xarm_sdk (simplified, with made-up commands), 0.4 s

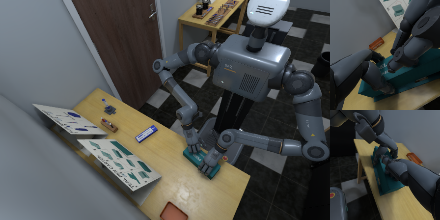R 396 -67 71, -17 12 -98, 74 67 -4, 0, tips 67 95 80, 27 81 105, 6 83 109, -16 78 105. L 463 38 43, 13 -10 -99, -99 5 -13, 78, tips 16 0 125, 28 -95 126, 6 -95 125, -17 -98 121. Base. Camera 785 109 1021, -41 -41 -81, -59 80 -10
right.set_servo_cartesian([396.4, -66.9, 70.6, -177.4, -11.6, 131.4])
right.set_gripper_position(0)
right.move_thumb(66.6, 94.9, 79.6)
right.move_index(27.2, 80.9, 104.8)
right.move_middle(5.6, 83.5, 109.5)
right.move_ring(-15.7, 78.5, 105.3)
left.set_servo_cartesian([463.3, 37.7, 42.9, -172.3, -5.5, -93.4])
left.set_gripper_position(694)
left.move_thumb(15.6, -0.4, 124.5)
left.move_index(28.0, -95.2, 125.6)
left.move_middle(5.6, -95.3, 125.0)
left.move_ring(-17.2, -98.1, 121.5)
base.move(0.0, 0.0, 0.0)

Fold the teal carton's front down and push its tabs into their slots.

right.set_servo_cartesian([397.4, -67.6, 63.6, -177.0, -11.8, 131.2])
right.move_index(27.1, 80.5, 104.5)
right.move_middle(5.6, 85.9, 112.2)
right.move_ring(-15.8, 78.4, 105.4)
left.set_servo_cartesian([463.0, 39.6, 35.7, -171.1, -5.3, -93.4])
left.set_gripper_position(557)
left.move_thumb(16.9, -24.9, 124.8)
left.move_index(27.9, -83.2, 127.3)
left.move_middle(5.6, -87.4, 124.9)
left.move_ring(-18.2, -92.1, 122.5)
base.move(0.1, 0.0, 0.0)
